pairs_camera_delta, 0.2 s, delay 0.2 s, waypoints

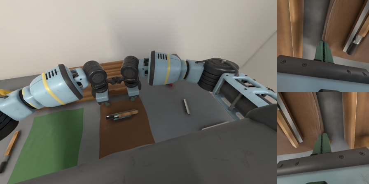R -33 33 575, -1 62 78, -24 -76 60, 2. L -165 57 556, 0 62 78, 23 76 -61, 2. Base. Head -14 52. Camera 499, 0 -62 -78

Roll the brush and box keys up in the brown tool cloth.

R: position x=+3 y=-3 z=-23 rotation rx=+4.4 ry=-0.6 rz=+0.4 grip=+1 | L: position x=+3 y=-2 z=-23 rotation rx=+4.4 ry=-0.7 rz=+0.2 grip=+1 | base forward=-1 left=+0 turn_left=+0.0
